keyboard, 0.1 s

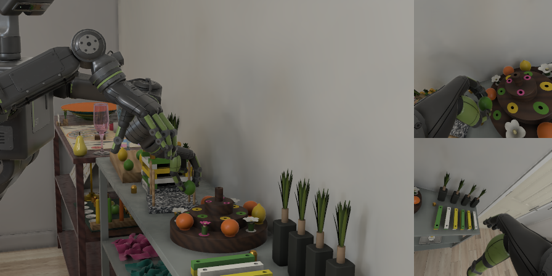R -124 262 1204, 0 100 0, 97 0 -24, 96, tips 15 -12 123, 21 106 124, 4 106 125, -13 107 122, -28 104 102. L -48 459 1659, 23 97 2, -74 19 -65, 27, tips 14 -27 124, 23 -68 125, 6 -69 125, -10 -43 56, -22 -41 51. Base. Camera 580, 0 19 98, 100 -1 0

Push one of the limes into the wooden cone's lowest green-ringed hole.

L> f3 w1 x15
